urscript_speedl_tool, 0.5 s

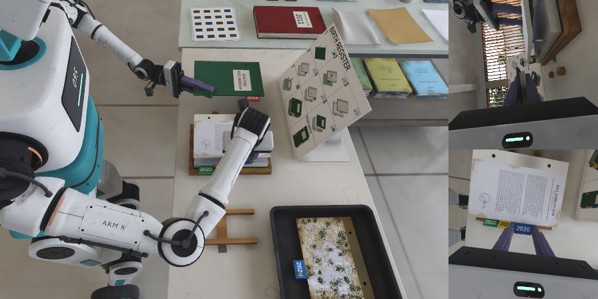R 88 781 521, -1 96 26, 100 0 4, 48. L -16 760 785, 92 1 -39, -1 100 -1, 16. Base. Camera 1656, 4 81 58, 100 -5 0

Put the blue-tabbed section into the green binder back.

speedl(in_tool([-0.011, -0.001, 0.038, 0.00, 0.00, 0.00]), a=5) # right
rq_move(180) # right
speedl(in_tool([0.000, 0.000, 0.000, 0.00, 0.00, 0.00]), a=5) # left
rq_move(255) # left
set_base([0.000, 0.000, 0.000])
